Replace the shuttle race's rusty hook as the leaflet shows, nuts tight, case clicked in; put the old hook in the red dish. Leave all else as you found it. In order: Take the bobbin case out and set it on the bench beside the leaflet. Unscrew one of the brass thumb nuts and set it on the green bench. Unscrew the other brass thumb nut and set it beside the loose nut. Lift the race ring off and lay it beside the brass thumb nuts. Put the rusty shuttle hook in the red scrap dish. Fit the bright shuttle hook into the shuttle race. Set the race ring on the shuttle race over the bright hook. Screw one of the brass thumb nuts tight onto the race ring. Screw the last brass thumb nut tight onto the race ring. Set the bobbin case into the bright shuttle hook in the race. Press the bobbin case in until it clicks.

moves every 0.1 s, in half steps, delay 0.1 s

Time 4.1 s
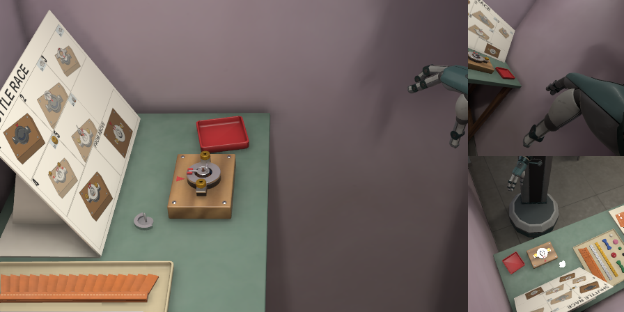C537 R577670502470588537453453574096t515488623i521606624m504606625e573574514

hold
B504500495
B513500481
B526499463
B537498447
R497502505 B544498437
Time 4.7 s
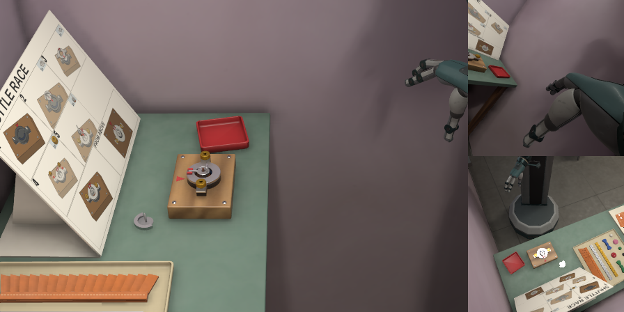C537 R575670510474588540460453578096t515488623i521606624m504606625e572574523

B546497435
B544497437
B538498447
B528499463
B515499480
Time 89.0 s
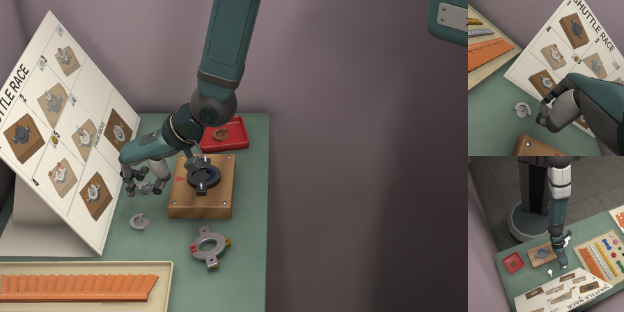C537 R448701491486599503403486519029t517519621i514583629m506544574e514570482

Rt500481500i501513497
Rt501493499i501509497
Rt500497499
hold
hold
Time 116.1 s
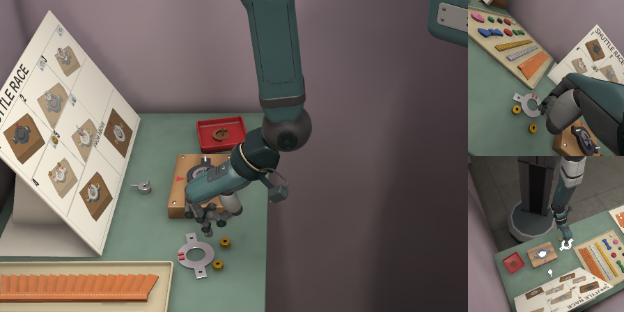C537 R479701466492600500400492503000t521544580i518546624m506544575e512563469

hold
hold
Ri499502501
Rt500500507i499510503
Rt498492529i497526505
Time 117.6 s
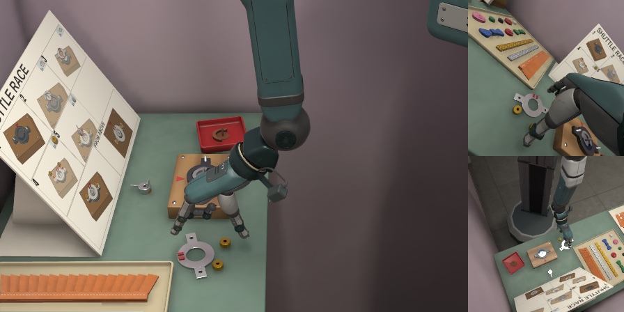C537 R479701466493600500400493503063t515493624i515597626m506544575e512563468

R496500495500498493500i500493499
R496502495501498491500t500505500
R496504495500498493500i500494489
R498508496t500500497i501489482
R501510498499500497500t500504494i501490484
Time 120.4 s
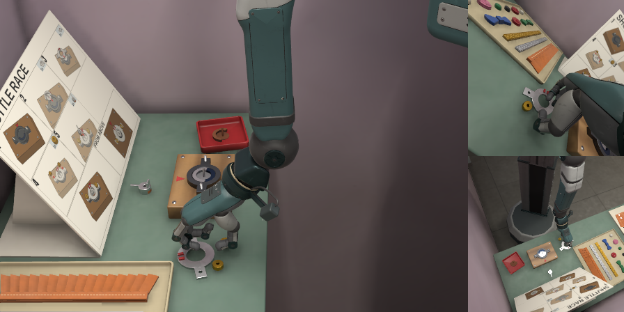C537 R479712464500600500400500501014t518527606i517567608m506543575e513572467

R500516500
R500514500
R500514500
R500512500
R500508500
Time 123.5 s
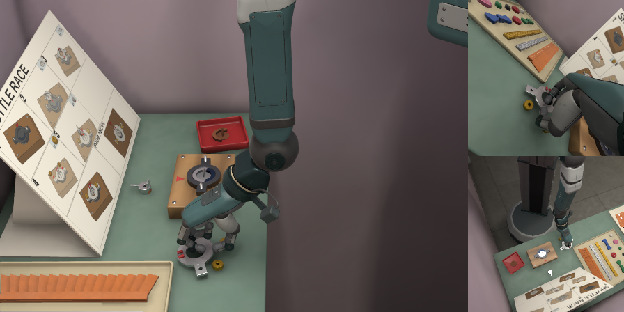C537 R479712464500600500400500501003t518533607i518557609m506544567e513571467

R502480501
R502482501t500506496i502490494m500500498
R500486500
R500492500
Rt500507496m500500498
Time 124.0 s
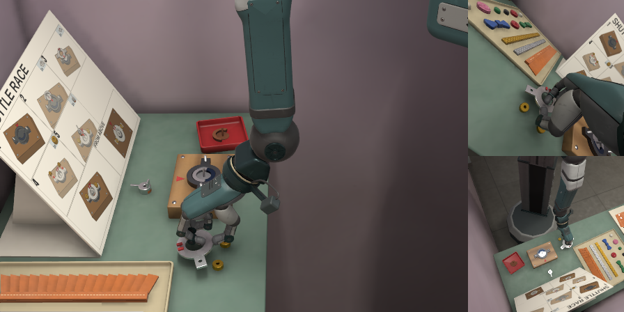C537 R479708464500600500400500501003t518533607i518558609m506545565e512567467

R500498500
hold
hold
R507500500
R514500499i502489493
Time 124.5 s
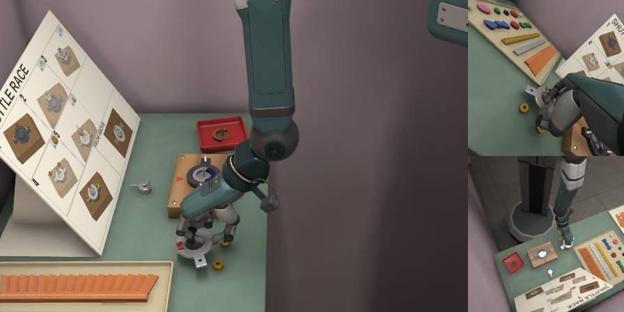C537 R479708464500600500400500501003t518533607i518557609m506545563e512567467

R521500501
R523498500
R524498498
R523500497
R524500498
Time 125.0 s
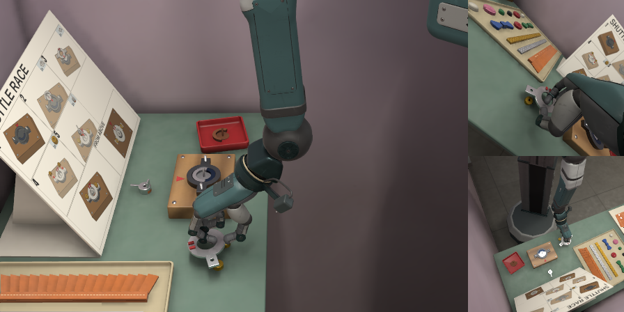C537 R485708464500600500400500501003t518533607i518557609m506545563e512567467

R524500498
R522502499
R517506499
R510508499
R504508500
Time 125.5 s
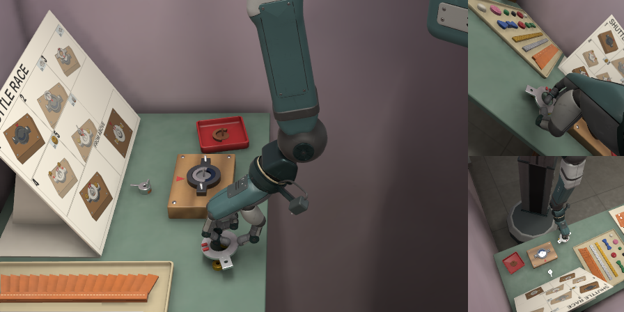C537 R490709464500600500400500501003t518533607i518557609m506545563e512568467

R502508501
R502508501
R500508500
R500508500
R500508500
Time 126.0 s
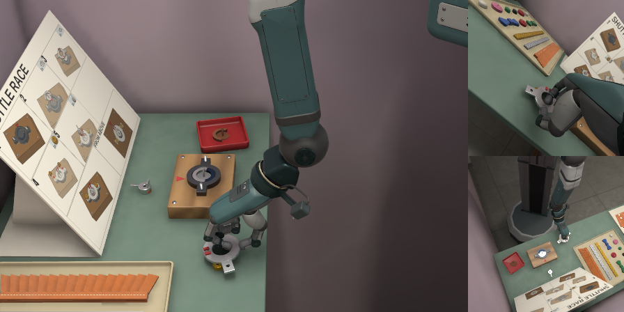C537 R490711464500600500400500501003t518533607i518557609m506545563e513570467

R500508500t500505497i502492495
Rt500502499i501497499
Rt500499500i500501500
Rt500496501i499504500
Rt500494501i499506500
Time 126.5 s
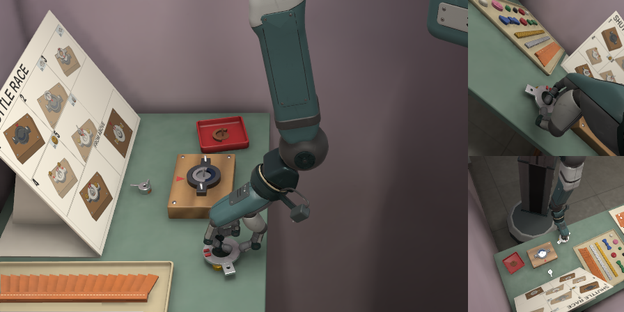C537 R490712464500600500400500501005t518532607i518558608m506545563e513571467

Rt500494500i499510499m500499505
Rm500498507
Rt499499499m500498508
Ri500501500m500500506
R500496500m500501504
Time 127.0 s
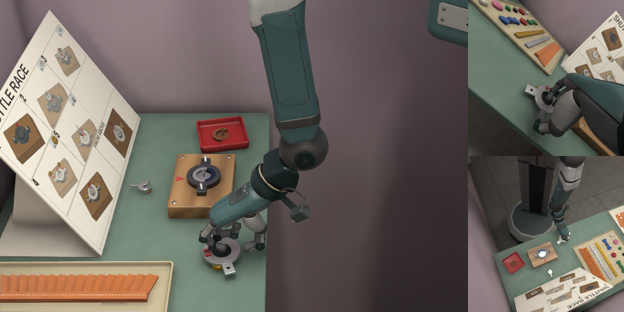C537 R490712464500600500400500501014t517526607i517568608m506542571e513571467

R500490500t500500499m500501503
R500482500
R500474500
R497462501
R493454500
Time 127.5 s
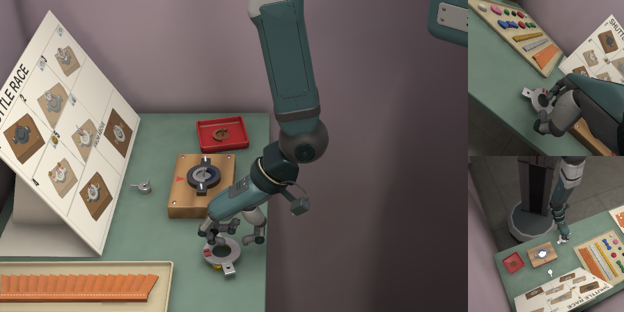C537 R490706464500600500400500501014t517526606i518567608m506543574e512566467

R480456498
R472466497
R475478499
R484488500
R491494499
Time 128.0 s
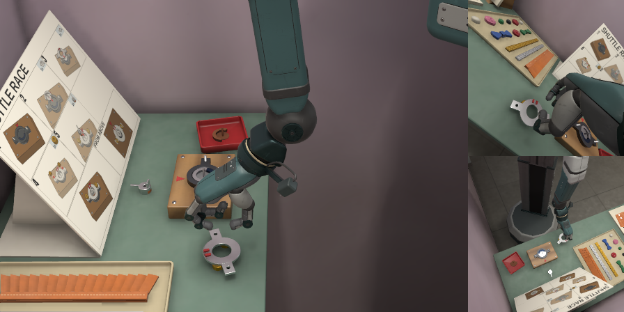C537 R484699463500600500400500501014t517526606i518567608m506543574e512558467

hold
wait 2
Rt500499502i499501503m500500501
Rt501494509i499509511m499501512
Rt501481517i501523517m498513534
Rt500469515i503532513m499544547
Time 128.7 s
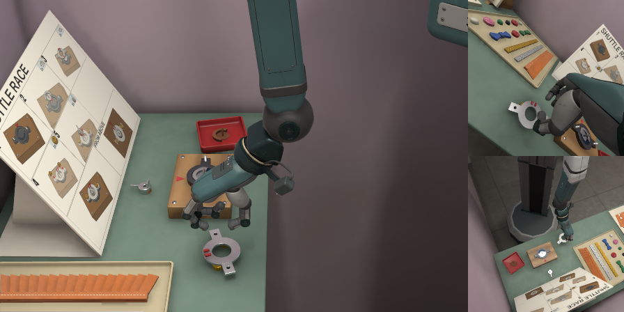C537 R484698463500600500400500501027t518520615i516578619m505544588e512558467

Rt501469508i505525506m501558538
Rt499480501i506512500m502548517
Rt498491499i505506499m502527502
Rt497496499
hold
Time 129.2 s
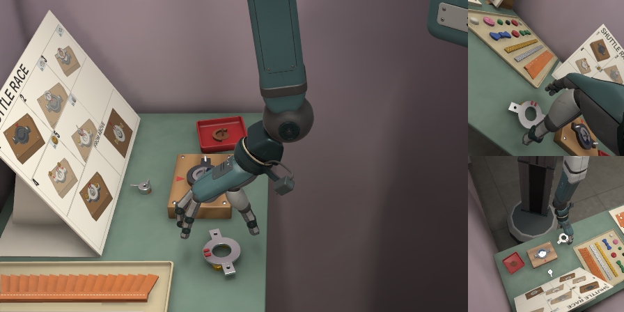C537 R484698463500600500400500501096t515488623i524606624m507605625e512558467

Rm500502500
hold
R500502500t500513501i500492501m500491500
R500508500t500515501i500488501m500488500
R500520500500498500500t500508501i500487501m500488500
R501534498t500505500i500495500m500495500
R501542498t500503500i499500500m500499500
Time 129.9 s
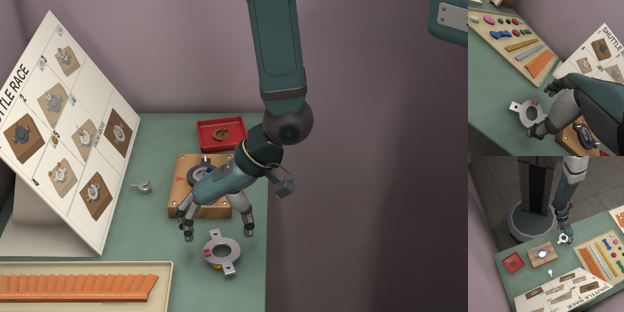C537 R484701463500600500400500501079t515500624i524593626m506594625e512562467

R503540499t500509500i500499500m500498500
R502530501t500502500i500499500m500499500
R500518500t500499500i500498500m500498500
R499512502
hold
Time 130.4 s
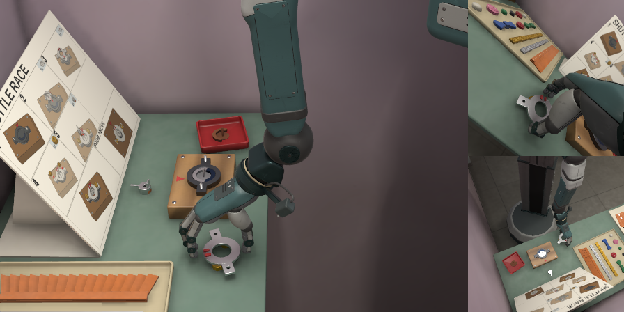C537 R484709463500600500400500500074t515504624i524592626m506592625e513569467

Rm500499500
Rt500503500i500498500m500498500
Rt500512500i500489500m500488500
Rt500512500i500489500m500488500
Rt500505500i500495500m500493500
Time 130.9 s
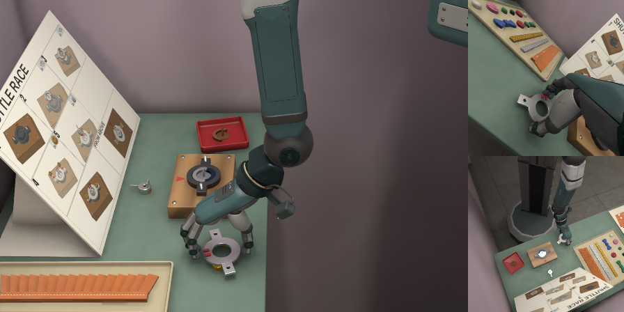C537 R484710463500600500400500501059t515510624i524584626m506584625e513569467

Ri500502500m500502500
Rt500509500i499500500m500500499
Rt501515499i499496500m500497499
R500496500500500500500t501513499m500495499
R500492500t501514498i500490499m500490499
R500486500t501514498
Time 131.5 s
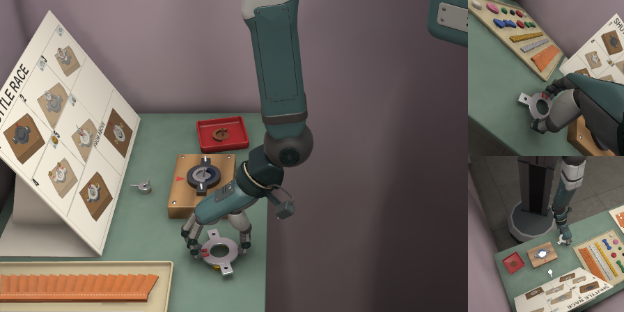C537 R484710463500600500400500501058t515513625i523586626m506585625e513568467

R500482500i500490499
R500482500t501516498
R500484500
R502490501
hold
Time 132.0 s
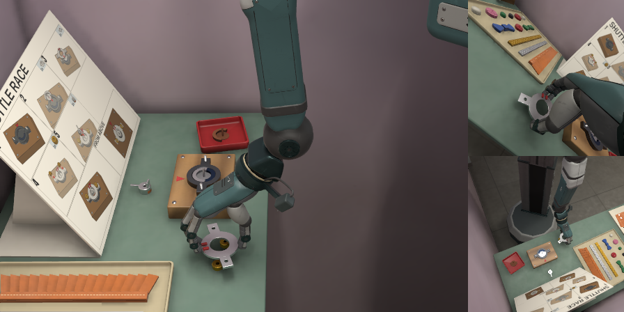C537 R484706463500600500400500501057t515511624i524583625m506583625e512565467

R500498500
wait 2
R500494500
R500484500
R500468500
R502452501
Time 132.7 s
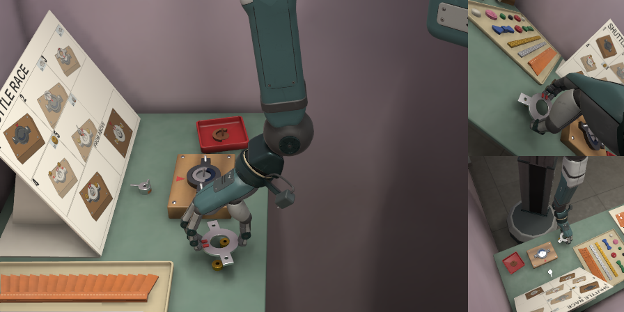C537 R484702463500600500400500501057t515511624i524583625m506583625e512561467

R498448508500502500500
R496456519500504500500
R492472540500508500500
R489488561500514500500
R485496582500518500500
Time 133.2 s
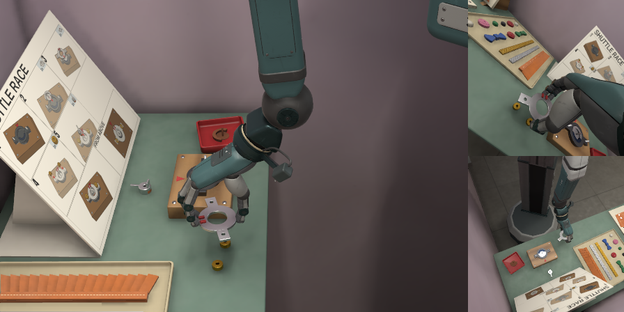C537 R483693469500600500400500505057t515511624i524583625m506583625e512552472

R480498598502520501500
R480500607503522499500
R480500610503522499500
R483500602503520499500
R486500589503516499500
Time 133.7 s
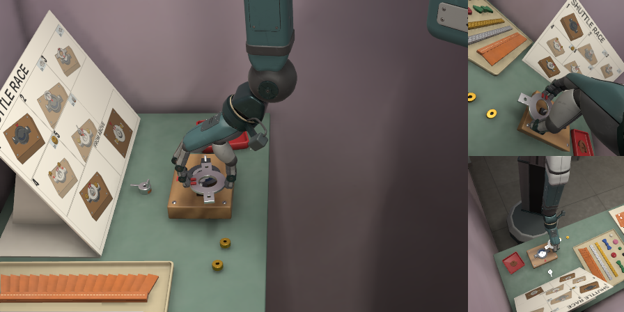C537 R478693494500600501403500524057t515511624i524583625m506583625e515553489

R489508568502512501500
R493518547502508501500
R495522527
R500518512
R501512503
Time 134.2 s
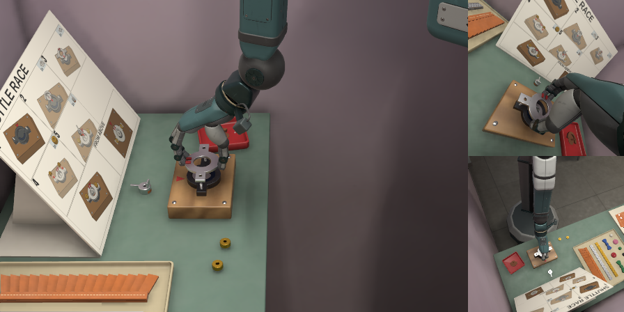C537 R475697507501600502405500531057t515511624i524583625m506583625e517557496

R502508501
hold
hold
hold
R500502500
R500504500
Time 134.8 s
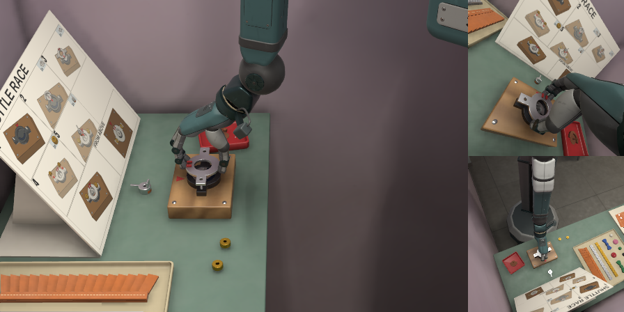C537 R476698507500600503405499531057t515511624i524583625m506583625e517559496

R500506500498502499500
R500504500
R500506500500500500500
R500506500
R500506500
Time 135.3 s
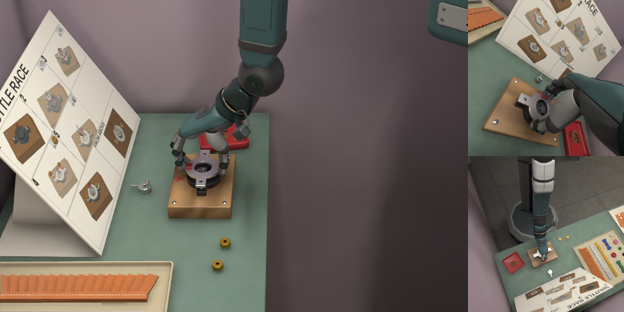C537 R475700507501600502405500532057t515511624i524583625m506583625e517561496

R500504500
hold
R500500500
hold
hold
R500504500
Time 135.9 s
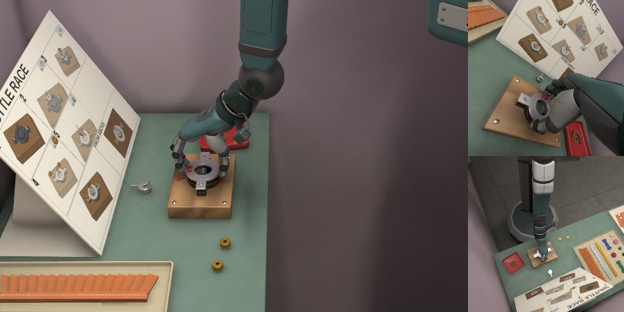C537 R475701507501600502405500532057t515511624i524583625m506583625e517561496

R500510500
R500510500
R500506500t501513499i499494500m500494499
Rt500504500i500498500m500498500
R500502500t500499500i500501500m500501500
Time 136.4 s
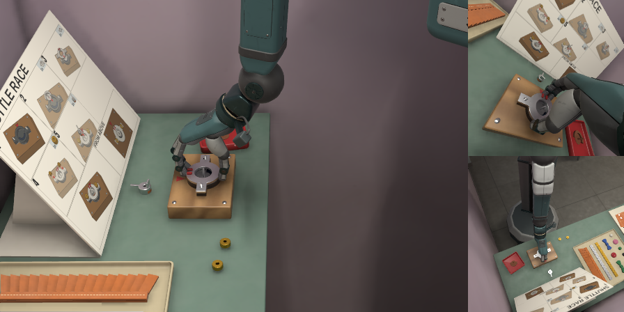C537 R475703507501600502405500532058t515511624i524584625m506583625e517563496

Rt500497500i500503500m500503500
Rt500495500i500505500m500505500
Rt500493500i500507500m500507500
Ri500504500m500505500
Rt500497500m500502500
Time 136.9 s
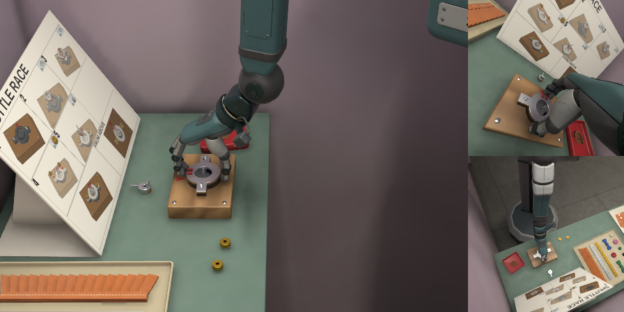C537 R475703507501600502405500532072t515504624i524591625m507590625e517563496

hold
R500494500
R500488500
R500482500
R500474500
R502466501
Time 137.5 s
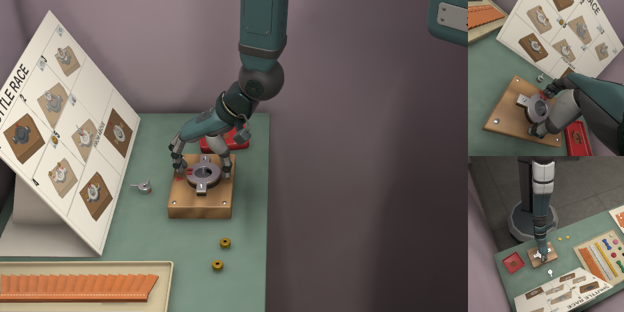C537 R475700507501600502405500532073t515503624i524591625m507590625e517560496

R502462501
R500468500
R500478500
R500490500
hold
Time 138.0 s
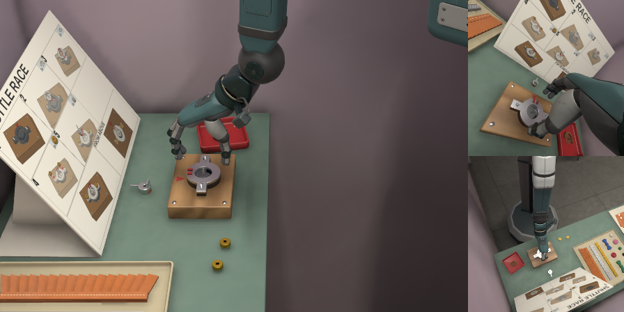C537 R476693507501600502405500532073t515503624i524591625m507590625e517553496

hold
hold
Rt500499500i499502500m499495499
Rt500494500i496507500m498478491
Rt500489500i493512500m499458470
Rt500487499i493512499m500460455
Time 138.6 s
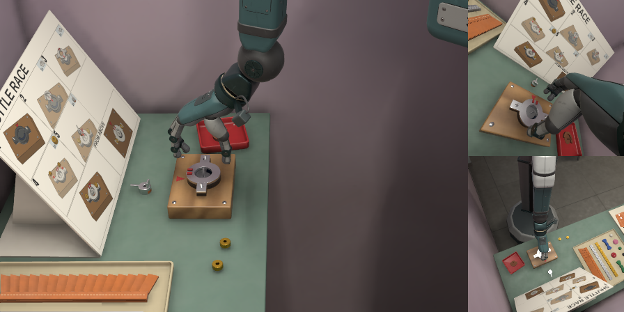C537 R475692507501600502405500532071t515497625i521598625m504567615e517553496

Ri495508498
hold
Rm501498493
Rt500499500m501500495
hold
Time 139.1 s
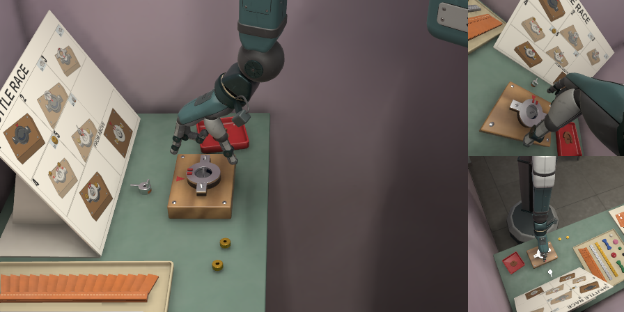C537 R475692507501600502405500532070t515488623i516603625m506543577e517553496

Rm500501498
Rt500503501i499497501
R501500498501500503500t500513502i499487501
R502500492t500512501
R504500481502498508500t500512500i500490499
R505498473504494512500t500509499i500492499
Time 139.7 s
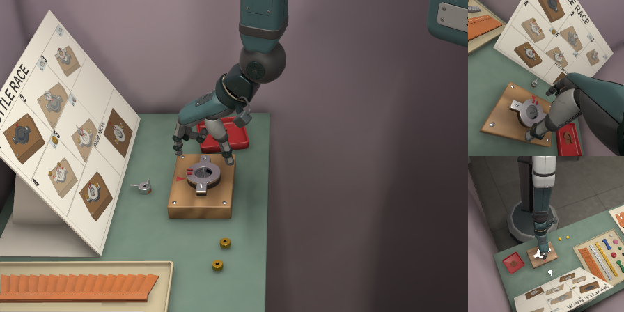C537 R476692506499600503405498532053t515499625i515590626m506544575e516553495

R508500463506492518500t500511500i500490500
R509500454507492523500t500513500i500488500
R512502449506490525500t500512500i500488500
R513502444506490525500t500510500i500488500
R513502440505488522500t500509500i500493500
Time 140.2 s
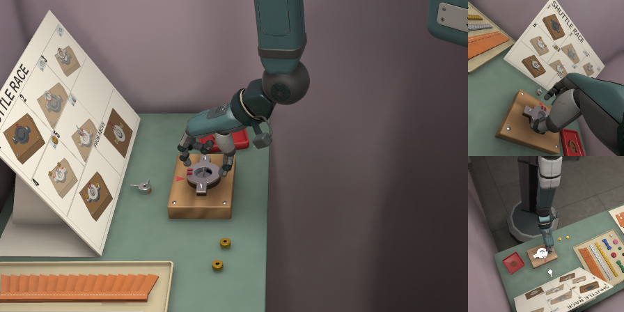C537 R477692496480598507405479524029t515516624i515575625m506544575e514559488

R514502431501486517500t500509500i500495500
R512500426500484507500t500499500
R510500422498484499500t501503499i501491499m500500499
R508500428497484489500t500504500i500497500m500500499
R506500436495486481500t501507499i501495499
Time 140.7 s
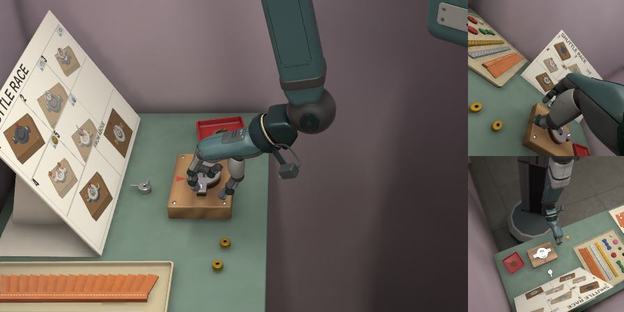C537 R480693478472596505405472511017t515523624i515565625m506544574e512562476

R504498444497488475500t500500501i500502500
R503498445496488472500t500502500i500498500
R502502450497488475500t499499500i499502500m500500501
R504506455499490478500t499502500i499502500
R504522467499492483500t500501500
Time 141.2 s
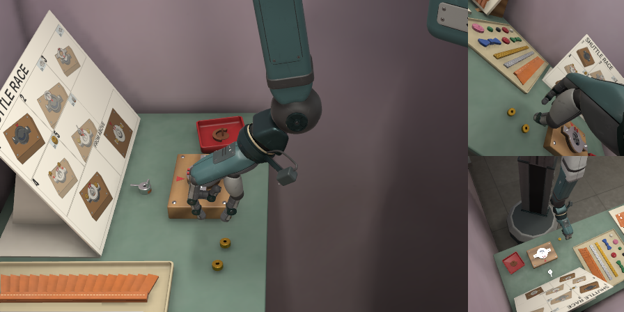C537 R482693464493600500400493501013t515527624i515565625m506544574e512554466

R501538479499496490500
R500544488499498495500
R500536496
R500524500
R500512500
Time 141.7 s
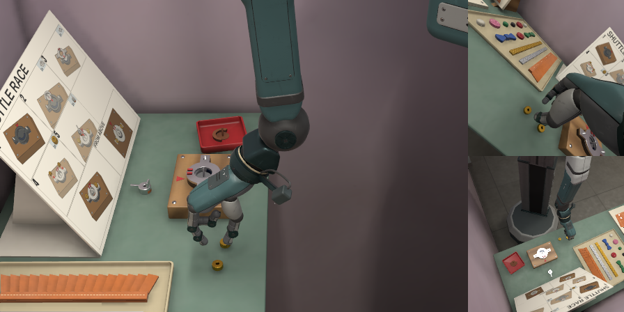C537 R482702460500600500400500498013t515527624i515566625m506544575e512561464

R500506500
hold
hold
hold
R500506496500498500500
R502518489
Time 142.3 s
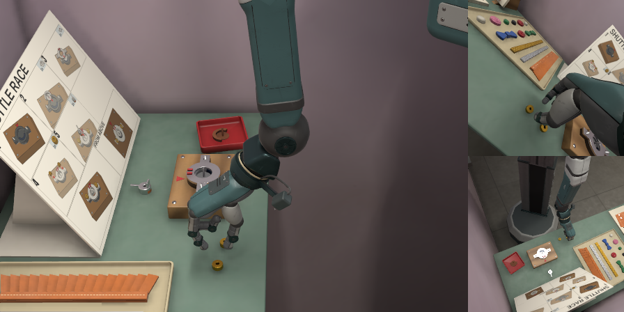C537 R482703460500600500400500498013t515527624i515566625m506544575e512563464

R502530485500496500500
R502538485500496500500
R499532490
R500520496
hold
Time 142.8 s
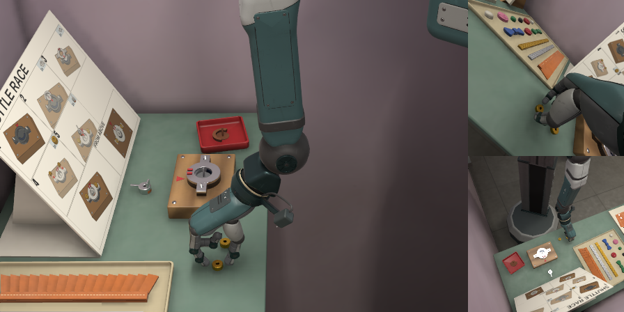C537 R483711457500600500400500495013t515527624i515566625m506544575e513570462

R500502500
Rt500505500i500496500
hold
Rt500505500
Rt500505500i501496500
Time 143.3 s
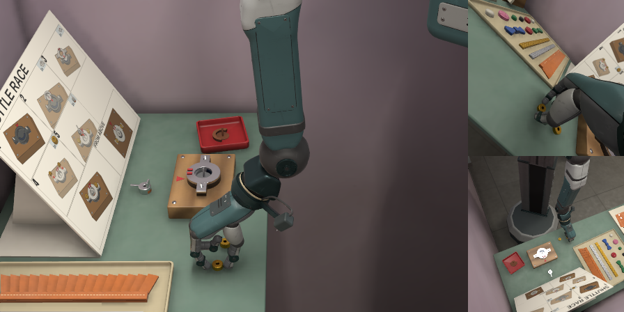C537 R483711457500600500400500495008t515530625i515563625m506544575e513570462

Rt500505500i501496500
Rt500502499i500499500
Rt500506498i500496499m500500499
Rt501510496i501492497m500500497
Rt501511497i501491497
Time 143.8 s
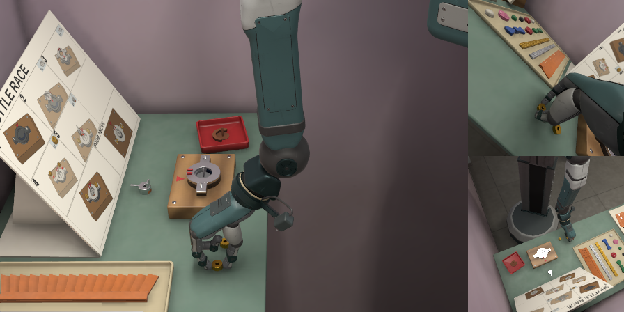C537 R483711457500600500400500495006t515532624i515562625m506544574e513570462

R500494500t501511497i501490497m500500497
R502488501m500500497
R500482500m500500497
R500480500m500500497
R500486500
